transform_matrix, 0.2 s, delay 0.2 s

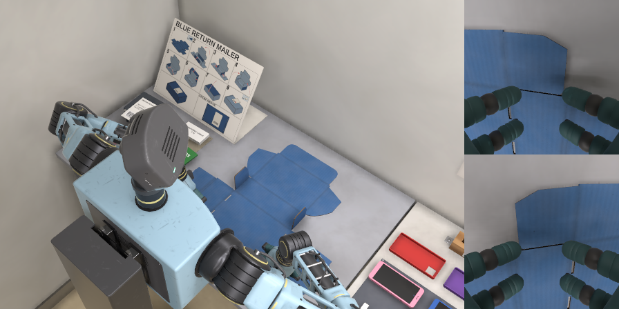R 303 -162 28, 1 26 -97, 0 97 26, 34, tips 19 -25 109, 19 25 110, -19 25 110, -19 -25 110. L 302 177 28, 1 -26 -97, 0 97 -26, 34, tips 19 25 109, 19 -25 110, -19 -25 110, -19 25 109. Base. Camera -309 -546 1410, 48 43 -77, 66 -75 0
right matrix: -1.000 0.001 0.007 0.303 0.002 0.965 0.262 -0.162 -0.007 0.262 -0.965 0.028; gripper: 0.034; thumb: 0.019 -0.025 0.109; index: 0.019 0.025 0.110; middle: -0.019 0.025 0.110; ring: -0.019 -0.025 0.110
left matrix: -1.000 -0.003 0.011 0.302 -0.006 0.965 -0.261 0.177 -0.010 -0.261 -0.965 0.028; gripper: 0.034; thumb: 0.019 0.025 0.109; index: 0.019 -0.025 0.110; middle: -0.019 -0.025 0.110; ring: -0.019 0.025 0.109
base: 0.000 0.000 0.000

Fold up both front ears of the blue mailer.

right matrix: -1.000 0.001 -0.002 0.276 0.000 0.965 0.262 -0.167 0.002 0.262 -0.965 -0.001; ring: -0.019 -0.026 0.110
left matrix: -1.000 -0.002 0.003 0.275 -0.003 0.965 -0.263 0.182 -0.003 -0.263 -0.965 -0.001; index: 0.019 -0.025 0.109; middle: -0.019 -0.025 0.109; ring: -0.019 0.026 0.110
